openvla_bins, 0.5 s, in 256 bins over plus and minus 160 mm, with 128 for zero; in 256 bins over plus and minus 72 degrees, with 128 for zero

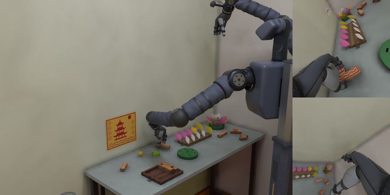R 438 -380 1899, 2 97 26, -20 -25 95, 96, tips 15 -12 123, 21 106 124, 4 106 125, -13 107 122, -28 104 102. L 95 279 1962, 2 97 26, -42 24 -88, 42, tips 15 -17 124, 24 -74 126, 6 -74 125, -10 -40 65, -21 -39 58. Base. Camera 1509, -2 -97 -26

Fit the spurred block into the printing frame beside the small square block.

128 128 128 128 128 128 255 128 128 128 128 128 128 128 128 128 128 128 128 128 128 128 133 100 49 128 104 122 71 128 126 128 128 131 127 128 131 128 128 128 125 128 128 126 128 128 128
